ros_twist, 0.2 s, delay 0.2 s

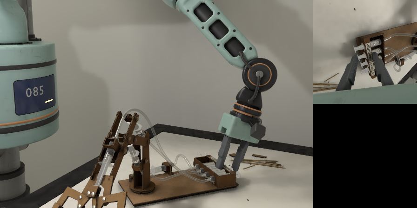R 669 61 25, -21 -24 -95, -63 -71 32, 34. Camera 857 -684 356, -43 87 -23, 89 45 1

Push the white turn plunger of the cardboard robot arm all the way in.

twist: {linear: {x: 0.000, y: 0.000, z: 0.000}, angular: {x: 0.00, y: 0.00, z: 0.00}}
gripper: {position: 0.032}
